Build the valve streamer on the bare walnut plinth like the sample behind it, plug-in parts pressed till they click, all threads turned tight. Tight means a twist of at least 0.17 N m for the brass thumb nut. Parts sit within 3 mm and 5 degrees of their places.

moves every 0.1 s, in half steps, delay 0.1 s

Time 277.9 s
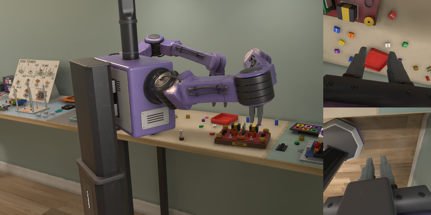C516 R579608557500600500592500460016e556555476 L557618653511596526408501538043e482548689

L389514611497496503500e367516573
L389514613497496503500e361522563
L389514613495496503500e355530554
L389514613e351536543
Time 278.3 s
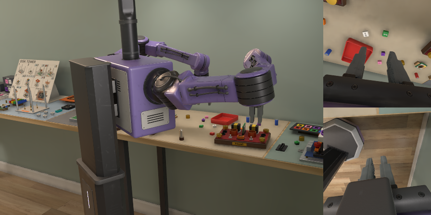C516 R579608557500600500592500460016e556556476 L541620670510597524407501537043e462551700

L389516611497496503500e352540531
L389516611497496503500e351542518
L389516611e356546505
L389514611497496503500
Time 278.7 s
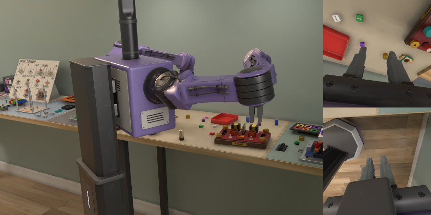C516 R579609557500600500592500460016e556555476 L525621687509597522406501535043e439557704

L389514613
L389514613497496503500
L389514613
L389514611498496502500
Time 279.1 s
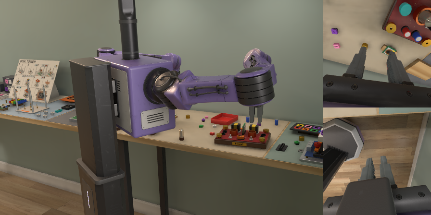C516 R579608557500600500592500460016e556555476 L508623703508598521406500534043e419564701

L389514611498496502500
L389514611495496503500
L389512611
L391512611497496503500
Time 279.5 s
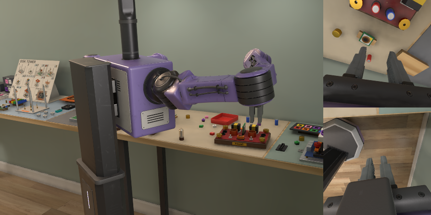C516 R579608557500600500592500460016e556555476 L492625720507598519405500532043e404570694

L392512609498496502500
L392512609498496502500
L392512609
L391512611498498502500
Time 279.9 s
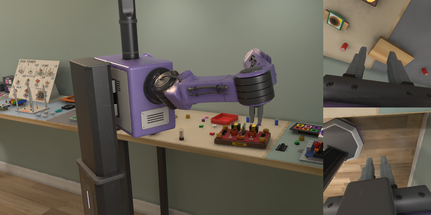C516 R579608557500600500592500460016e556555476 L476627737506598517405500531043e397574689

L391512611497496503500
L391512611
L391512611498496502500
L391512611498496502500
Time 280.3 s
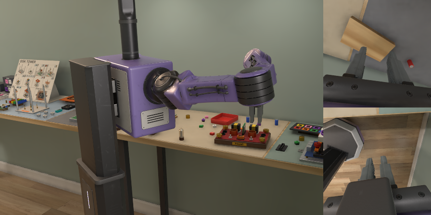C516 R579608557500600500592500460016e556555476 L460629753505599515404500529043e396575688

L394516608
L399522605
L415532588500498502500
L438540566
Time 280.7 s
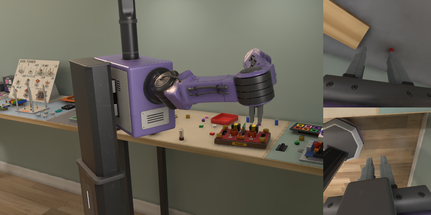C516 R579608557500600500592500460016e556555476 L444632769504599514404500528043e399574690

L462538541
hold
hold
hold
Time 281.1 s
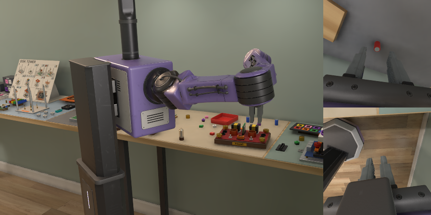C516 R579608557500600500592500460016e556555476 L438637776504599513404500528043e402573692

hold
hold
L500500500
L500506500500500500488
L503526503
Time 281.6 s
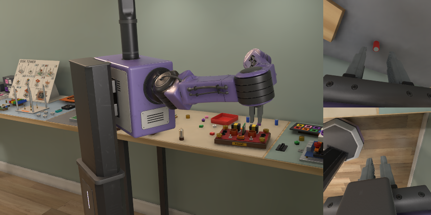C516 R579608557500600500592500460016e556555476 L437637776503599514404499527041e402573692

L505550505
L507564508500500498500
L505562507
L503544505
